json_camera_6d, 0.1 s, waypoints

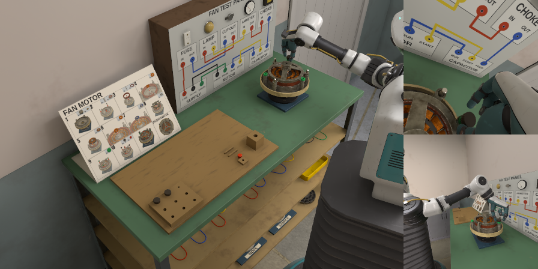R 373 -339 1761, 4 74 67, -39 -61 69, 16, tips 16 25 125, 15 69 126, 6 43 74, -10 41 65, -22 40 58. Base. Camera 1098, -4 -74 -67
{"arm": {"position": [0.373, -0.339, 1.761], "rotation": [-0.922, 0.288, -0.261, -0.386, -0.608, 0.694], "gripper": 0.016, "thumb": [0.016, 0.025, 0.125], "index": [0.015, 0.069, 0.126], "middle": [0.006, 0.043, 0.074], "ring": [-0.010, 0.041, 0.065], "little": [-0.022, 0.040, 0.058]}, "base": [0.000, 0.000, 0.000]}

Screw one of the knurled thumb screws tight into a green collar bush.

{"arm": {"position": [0.373, -0.341, 1.761], "rotation": [-0.502, 0.594, -0.629, -0.864, -0.314, 0.393], "gripper": 0.016, "thumb": [0.015, 0.026, 0.124], "index": [0.015, 0.069, 0.125], "middle": [0.006, 0.043, 0.074], "ring": [-0.010, 0.041, 0.065], "little": [-0.022, 0.039, 0.060]}, "base": [0.000, 0.000, 0.001]}
